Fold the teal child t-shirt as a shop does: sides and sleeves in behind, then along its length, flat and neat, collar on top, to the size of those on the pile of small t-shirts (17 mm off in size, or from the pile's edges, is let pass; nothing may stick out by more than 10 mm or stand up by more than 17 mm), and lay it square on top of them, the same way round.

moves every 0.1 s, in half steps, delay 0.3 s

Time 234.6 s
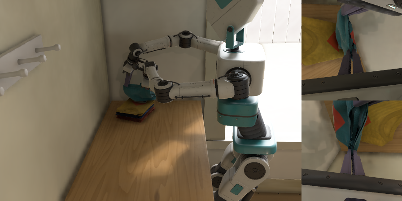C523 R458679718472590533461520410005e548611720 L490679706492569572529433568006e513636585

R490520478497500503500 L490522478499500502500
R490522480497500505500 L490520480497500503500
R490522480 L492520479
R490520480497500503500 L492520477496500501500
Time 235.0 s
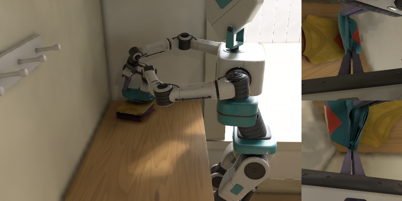C523 R456683713470590531461518410005e547613718 L488683701491570571530434569006e513638581

R490520480497500503500 L492522477
R490520480497500503500 L492522479496500501500
R490520480497500503500 L493520481
R493520481 L493518483496500501500
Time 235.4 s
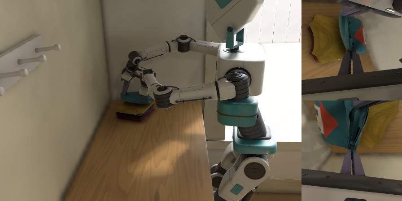C523 R454688709468590529461515409005e545616716 L486688696490572569531437571006e512639577

R494516485499500502500 L494516485
R493512489 L494512487
R496508493499498502500 L495508491498500501500
R497506495 L498504494
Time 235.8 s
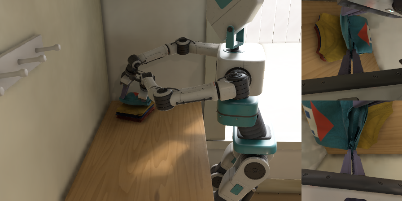C523 R452693705467590527461513409005e544619713 L484692692489574567531439573006e512641575

L499502498
R499502498
hold
hold
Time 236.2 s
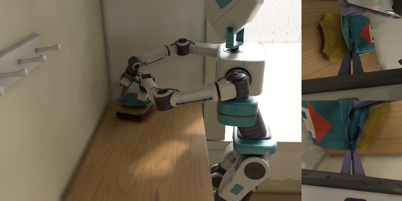C523 R452694703466590526461512409005e544620712 L484694690489574566531439573006e512641573

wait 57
R499502498 L499500498
R498502494499500502500 L500502494
R497504490 L499504490
R496506486 L496506486498500501500
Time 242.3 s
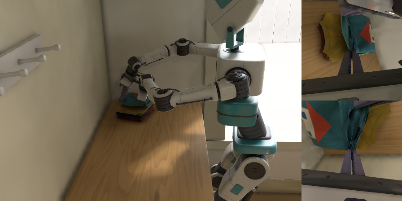C523 R452694703466590526461512409005e544620712 L483694690489574566531439573006e512641573

R495508483499500502500 L496508485
R493510483 L495508483
R494510485499500502500 L497510482498500501500
R495512483 L498510484
